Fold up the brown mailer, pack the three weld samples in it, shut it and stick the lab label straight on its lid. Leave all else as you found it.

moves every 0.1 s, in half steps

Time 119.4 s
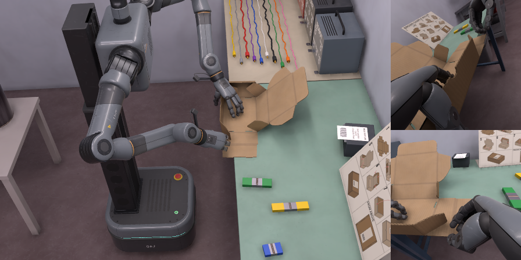C544 R496827575509577564595513472012t517532623i525560624m506562624r486562621e396760506 L506838633503599486436513576096t517518619i529391622m506388622r482388619e479739727

R502502500
hold
hold
R508504518 Lt499500500
R517504544 Li500498499
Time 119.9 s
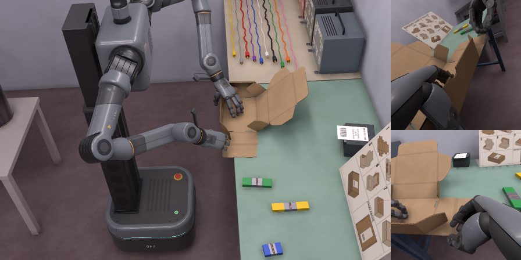C544 R496828577509577564595513472014t517531623i525562625m506562625r486562621e397761506 L506838633503599486436513576096t517518619i529390622m506388622r482388619e479739727

R527504551e532546513
R533502543e540540511
R537502531
R539502525
R539502525
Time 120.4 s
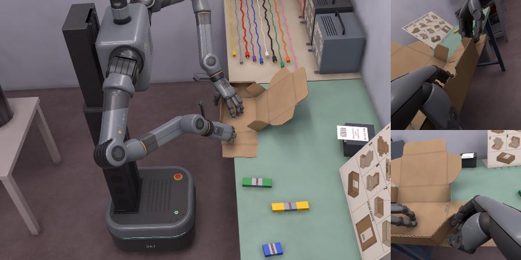C544 R503828587509576564595513472014t517531623i525562624m506562625r486562621e406772510 L506838633503599486436513576096t517518619i529391622m506388622r482388619e479739727

R535502529
R533500529
R531500529
R525502531
R521502534
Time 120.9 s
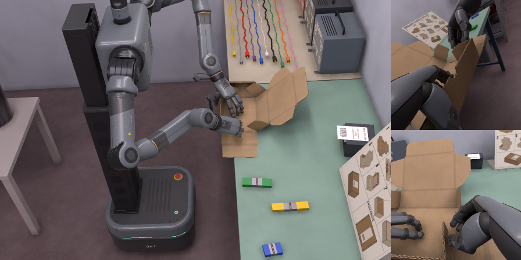C544 R512828596508576564595513472014t516531623i525562624m506562625r486562621e415780514 L506838633503599486436513576096t517518619i529391622m506388622r482388619e479739727

R513500536
R503502536 Lt500499500
R497502532t501500501
R493502526
R498502502 Lt500500501
